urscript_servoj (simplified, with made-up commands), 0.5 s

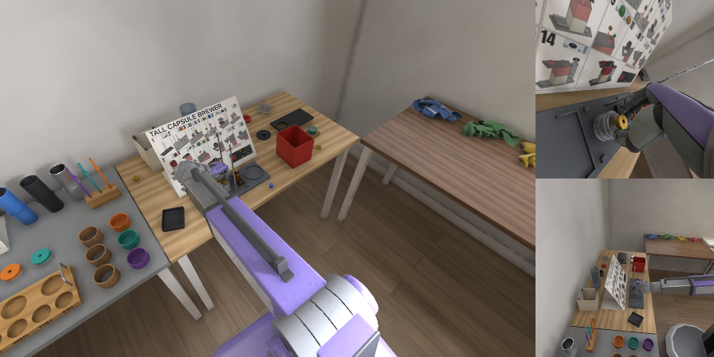R joints -3 75 153 -50 -67 68, 716 -99 76, -13 -28 -95, 61 -78 14, 27, tips 14 26 122, 23 68 123, 6 69 124, -8 28 66, -17 31 57. Torso joints 717. Base. Camera 22 129 894, 55 -36 -75, -55 -84 0
servoj([-0.0555, 1.3143, 0.153, -0.8665, -1.1722, 1.1810])
rq_move(180)
set_thumb([0.014, 0.026, 0.122])
set_index([0.023, 0.068, 0.123])
set_middle([0.006, 0.069, 0.124])
set_ring([-0.008, 0.028, 0.066])
set_little([-0.017, 0.031, 0.057])
set_torso([0.717])
set_base([0.000, 0.000, 0.0000])

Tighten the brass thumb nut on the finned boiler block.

servoj([0.0958, 1.2751, 0.074, -0.4219, -0.5011, 0.1948])
rq_move(177)
set_thumb([0.015, 0.026, 0.122])
set_index([0.024, 0.068, 0.123])
set_middle([0.006, 0.070, 0.123])
set_ring([-0.009, 0.030, 0.075])
set_little([-0.018, 0.031, 0.066])
set_base([0.000, 0.000, 0.0002])
